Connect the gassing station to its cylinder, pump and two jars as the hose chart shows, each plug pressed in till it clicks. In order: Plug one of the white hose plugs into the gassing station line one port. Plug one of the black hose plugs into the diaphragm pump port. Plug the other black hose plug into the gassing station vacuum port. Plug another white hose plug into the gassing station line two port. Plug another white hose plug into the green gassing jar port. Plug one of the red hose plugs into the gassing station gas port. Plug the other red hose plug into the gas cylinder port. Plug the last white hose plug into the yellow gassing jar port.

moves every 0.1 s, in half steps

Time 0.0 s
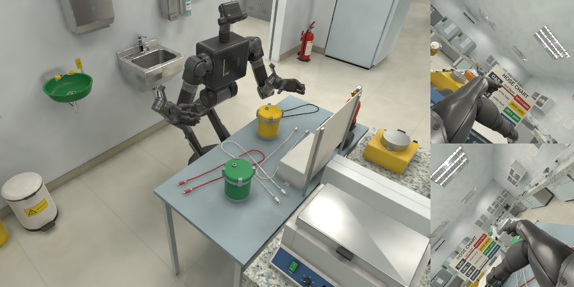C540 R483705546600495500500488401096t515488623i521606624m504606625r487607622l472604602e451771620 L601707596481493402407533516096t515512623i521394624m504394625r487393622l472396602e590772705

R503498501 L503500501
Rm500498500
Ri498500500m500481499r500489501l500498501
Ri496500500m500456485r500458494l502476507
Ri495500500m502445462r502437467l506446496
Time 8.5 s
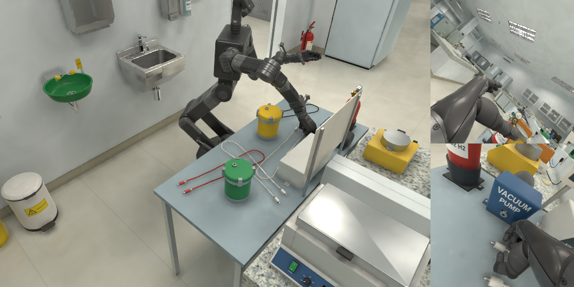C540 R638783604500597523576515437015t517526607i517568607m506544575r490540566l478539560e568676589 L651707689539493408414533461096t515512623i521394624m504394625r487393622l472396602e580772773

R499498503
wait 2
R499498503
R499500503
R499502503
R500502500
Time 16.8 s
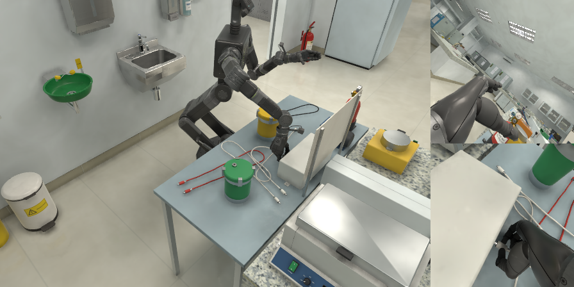C540 R595777544541590517438541433002t517535606i518558608m506546563r490543556l478542551e530680576 L650707690539493408414533461096t515512623i521394624m504394625r487393622l472396602e580772773

R508496497
R511496494499502498500
R514496491499506498500
R515496490500508500500
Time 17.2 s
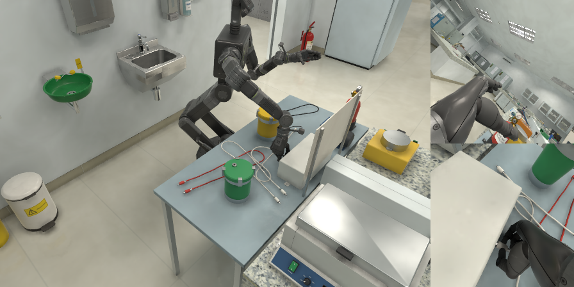C540 R595777543541590516436541435002t516535605i518558608m506546563r490543556l478542551e531680576 L650707690539493408414533461096t515512623i521394624m504394625r487393622l472396602e580772773

R517494487500508500500
R517494487500506500500
R519494489501506502500
R520494490501508502500t506520488i504481486
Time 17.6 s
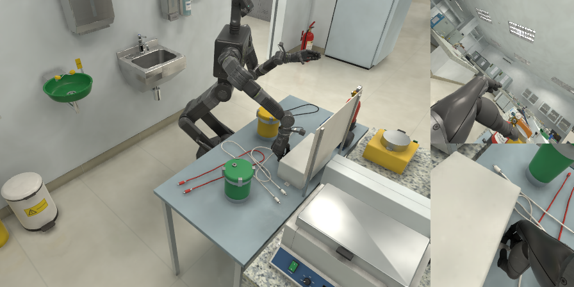C540 R596777543540590515432540438001t513535605i518558608m506546563r490543556l478542551e534679576 L650707690539493408414533461096t515512623i521394624m504394625r487393622l472396602e580772773

R520492490503510501500
R518492491503512501500
R519492493503512501500
R521492492503510501500
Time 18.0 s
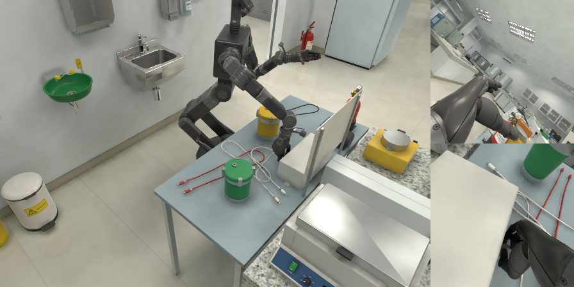C540 R596777543540591513427540445001t512536605i519558608m506546563r490543556l478542551e537679577 L650707690539493408414533461096t515512623i521394624m504394625r487393622l472396602e580772773

R521492492503506501500
R519492493500502500500
hold
R519492493
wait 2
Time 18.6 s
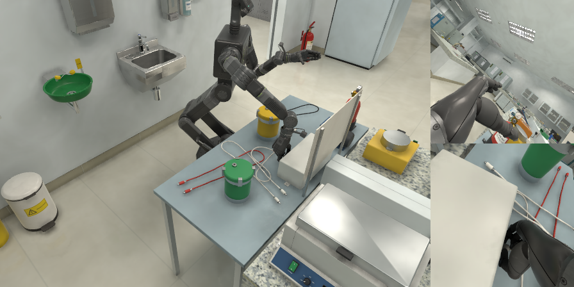C540 R596777543539591513425540447000t511537605i519558608m506546563r490543556l478542551e538679577 L650707690539493408414533461096t515512623i521394624m504394625r487393622l472396602e580772773

R519490493
R519488493
R520488490
R520488490
